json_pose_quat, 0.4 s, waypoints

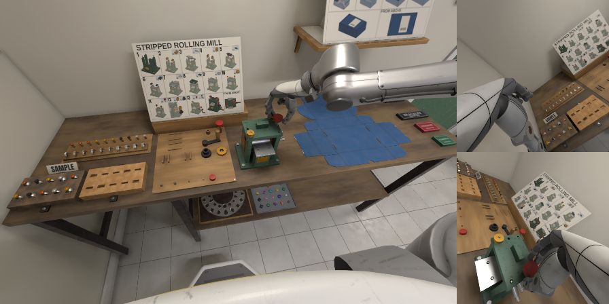R 570 -255 197, 0 -1 -100, 81 59 -1, 35, tips 14 25 134, 26 76 135, 7 75 135, -11 46 61. L 435 516 445, 0 0 -100, -100 0 0, 104, tips 9 10 133, 25 -112 135, 6 -113 135, -11 -113 131. Base. Head -9 51. Camera 128 -11 600, 61 -10 -78, -16 -99 0
{"right": {"position": [0.570, -0.255, 0.197], "rotation": [0.001, 0.455, 0.891, -0.007], "gripper": 0.035, "thumb": [0.014, 0.025, 0.134], "index": [0.026, 0.076, 0.135], "middle": [0.007, 0.075, 0.135], "ring": [-0.011, 0.046, 0.061]}, "left": {"position": [0.435, 0.516, 0.445], "rotation": [0.001, 0.707, -0.707, 0.000], "gripper": 0.104, "thumb": [0.009, 0.010, 0.133], "index": [0.025, -0.112, 0.135], "middle": [0.006, -0.113, 0.135], "ring": [-0.011, -0.113, 0.131]}, "base": [0.000, 0.000, 0.000], "head": [-0.158, 0.897]}

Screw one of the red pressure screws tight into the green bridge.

{"right": {"position": [0.572, -0.256, 0.198], "rotation": [0.002, 0.164, 0.986, -0.003], "gripper": 0.037, "thumb": [0.014, 0.024, 0.134], "index": [0.025, 0.077, 0.135], "middle": [0.007, 0.077, 0.135], "ring": [-0.011, 0.045, 0.068]}}
